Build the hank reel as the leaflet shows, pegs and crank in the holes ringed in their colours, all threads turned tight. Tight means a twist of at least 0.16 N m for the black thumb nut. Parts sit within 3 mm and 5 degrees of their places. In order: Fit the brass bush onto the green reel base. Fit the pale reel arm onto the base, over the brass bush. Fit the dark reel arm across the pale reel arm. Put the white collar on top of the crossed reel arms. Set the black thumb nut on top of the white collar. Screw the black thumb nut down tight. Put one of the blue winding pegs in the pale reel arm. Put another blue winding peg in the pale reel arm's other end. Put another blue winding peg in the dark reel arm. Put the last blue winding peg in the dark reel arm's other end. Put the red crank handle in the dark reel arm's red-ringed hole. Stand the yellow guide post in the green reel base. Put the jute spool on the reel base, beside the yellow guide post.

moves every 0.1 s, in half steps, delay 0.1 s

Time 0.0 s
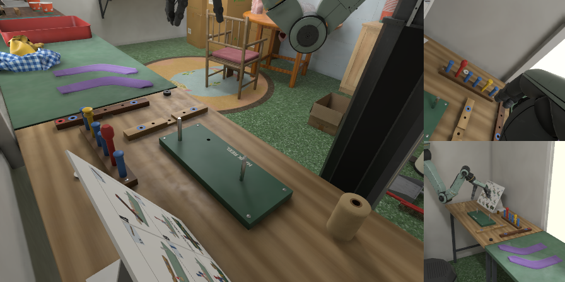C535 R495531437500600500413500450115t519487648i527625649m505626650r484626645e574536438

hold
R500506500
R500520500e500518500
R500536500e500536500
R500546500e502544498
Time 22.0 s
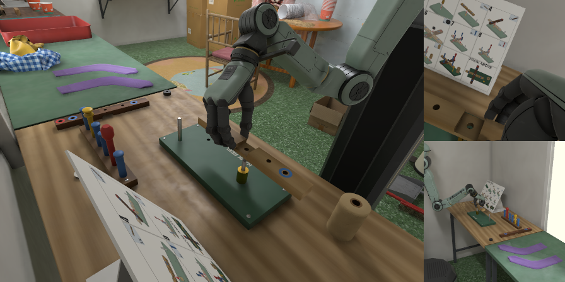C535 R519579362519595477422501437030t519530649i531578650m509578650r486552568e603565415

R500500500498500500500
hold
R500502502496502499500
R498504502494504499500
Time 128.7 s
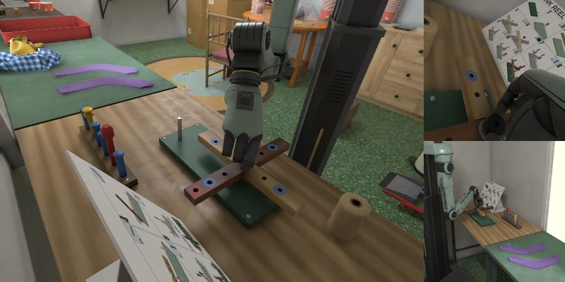C535 R524589356497600502490501401013t523534629i524579631m508553584r486550575e558568456

Rt500497499i500504499
Rt496498500i504502500
R500500500t490500500i510499500
Rt485503500i514495500
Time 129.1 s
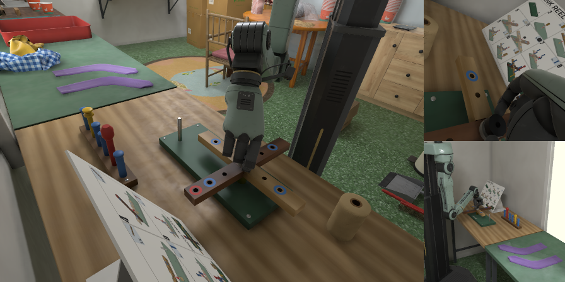C535 R524589356497600502490502401018t520531629i526582631m508553584r486550575e558568456

Rt486505500i512494500
Rt493506500i506494500
Rt501508499i499492498
Rt506510498i494490497
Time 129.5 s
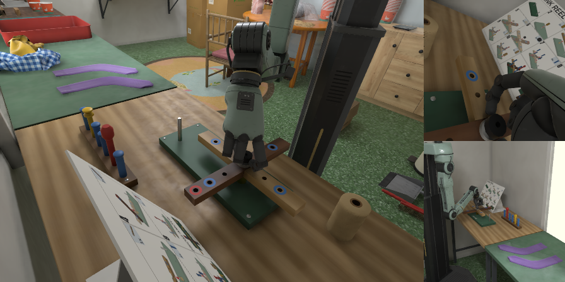C535 R524589356497600502490502401009t506536629i540575631m508553584r486550575e558568456

Rt508508499i494491497
Rt507506499
Rt508505498i495493497
Rt509505497i494494496
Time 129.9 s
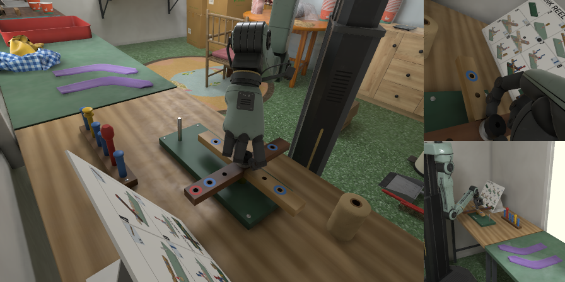C535 R524589356497600502490501401005t509539629i537573631m508553584r486550575e558568456

Rt510505497i493494496
Rt510506497i492494496
Rt510506497i492493496
Rt510506496i494492496
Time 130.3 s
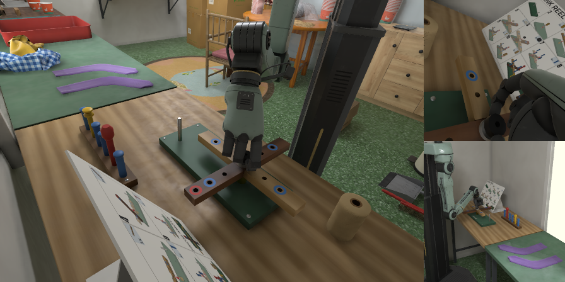C535 R524589356497600502490502401010t515536630i530578631m508553584r486550575e558568456

Rt508507496i496491496
Rt504498499i497499499
Rt502498499i499501499
Rt501497499i500503499
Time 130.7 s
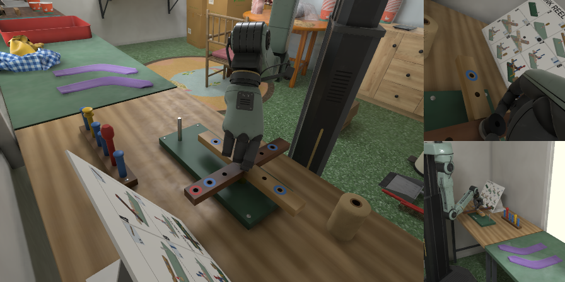C535 R524589356497600502490501401014t522533629i523579631m508553584r486550575e558568456

Rt499498500i502503500
Rt493499500i507501500
Rt487501500i513497500
Rt485504500i514494500
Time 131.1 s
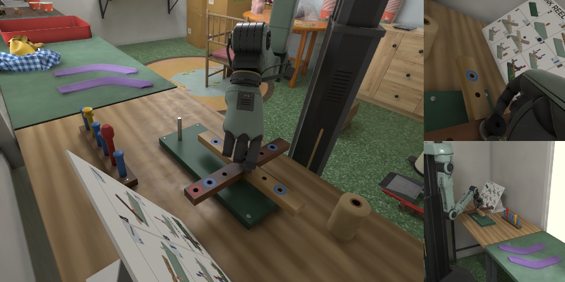C535 R524589356497600502490502401018t518531629i528582631m508553584r486550575e558568456

Rt490505500i509493500
Rt497508499i501493499
Rt504510498i495491497
Rt507511498i494490497
